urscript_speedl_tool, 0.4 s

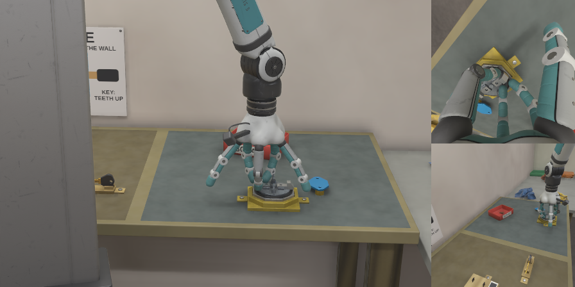R 95 601 1377, 0 100 0, 11 0 99, 24, tips 0 -21 146, 98 -32 140, 11 16 147, -12 16 145, -98 -31 140. Camera 647, 0 35 94, 100 -1 0

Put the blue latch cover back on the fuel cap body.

speedl(in_tool([0.000, 0.002, -0.014, 0.00, 0.00, 0.00]), a=5)
rq_move(216)
set_thumb([0.000, 0.000, 0.000])
set_index([0.010, -0.003, -0.008])
set_middle([0.001, -0.002, -0.003])
set_ring([0.009, -0.009, -0.001])
set_little([-0.024, -0.008, -0.016])
